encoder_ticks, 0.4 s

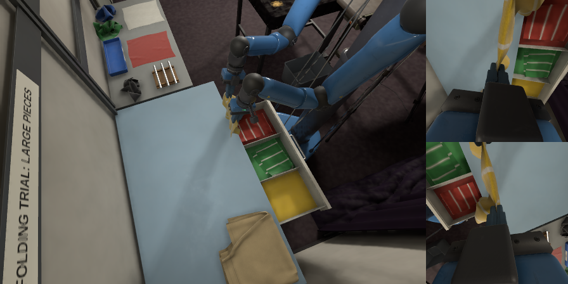R joints -26 17 99 7 -99 -62, 529 32 1055, 22 24 -95, 98 -2 22, 3. L joints -7 12 108 -1 -107 -85, 532 166 1052, 22 0 -98, -98 2 -22, 6. Torso joints 827. Base. Camera 691 596 1826, -5 -41 -91, -98 20 -4
1754,2246,3178,2129,922,1338,3,1970,2184,3276,2032,829,1081,6,827,0,0,2048

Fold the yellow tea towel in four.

1744,2368,2999,2156,943,1307,6,2032,2255,3185,2035,811,1072,0,827,0,0,2048
